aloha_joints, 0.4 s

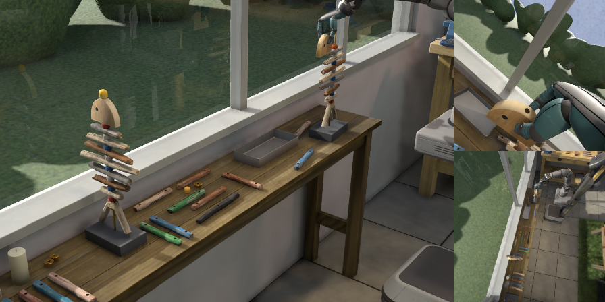R joints -17 15 21 71 -16 57 37, 500 284 401, -2 21 -98, 99 11 0, 6, tips 13 24 105, 13 49 105, 5 38 52. Torso joints 518. Base. Camera -600 2101 957, 59 -69 -42, -76 -65 0
[-0.293, 0.262, 0.360, 1.245, -0.278, 0.995, 0.646, 0.08, 0.013, 0.024, 0.105, 0.013, 0.049, 0.105, 0.005, 0.038, 0.052, 0.518, 0.000, 0.000, 0.000]

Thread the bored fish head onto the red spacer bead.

[-0.167, 0.314, 0.343, 0.912, -0.159, 1.255, 0.418, 0.00, 0.014, 0.037, 0.101, 0.015, 0.037, 0.101, 0.005, 0.037, 0.053, 0.518, 0.000, 0.000, 0.000]
